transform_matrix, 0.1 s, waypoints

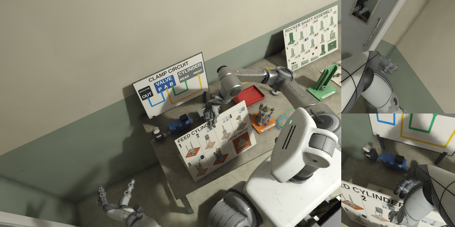R 465 -10 1074, -41 50 -77, 86 -6 -50, 37, tips 14 24 134, 25 77 135, 7 77 135, -11 78 131. L 390 495 1231, 89 -32 -32, -34 -94 1, 104, tips 9 10 133, 25 -112 135, 6 -113 135, -11 -113 131. Base. Camera 28 326 1990, 55 -18 -82, -54 -83 -17
right matrix: 0.297 0.864 -0.406 0.465 0.866 -0.064 0.497 -0.010 0.403 -0.499 -0.767 1.074; gripper: 0.037; thumb: 0.014 0.024 0.134; index: 0.025 0.077 0.135; middle: 0.007 0.077 0.135; ring: -0.011 0.078 0.131
left matrix: 0.303 -0.337 0.891 0.390 -0.103 -0.942 -0.321 0.495 0.947 0.005 -0.320 1.231; gripper: 0.104; thumb: 0.009 0.010 0.133; index: 0.025 -0.112 0.135; middle: 0.006 -0.113 0.135; ring: -0.011 -0.113 0.131
base: 0.000 0.000 0.000

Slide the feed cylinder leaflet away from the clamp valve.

right matrix: 0.296 0.864 -0.407 0.461 0.866 -0.064 0.496 -0.010 0.402 -0.499 -0.767 1.068; middle: 0.006 0.078 0.135; ring: -0.011 0.079 0.131
left matrix: 0.302 -0.337 0.892 0.391 -0.104 -0.942 -0.320 0.495 0.948 0.005 -0.320 1.231
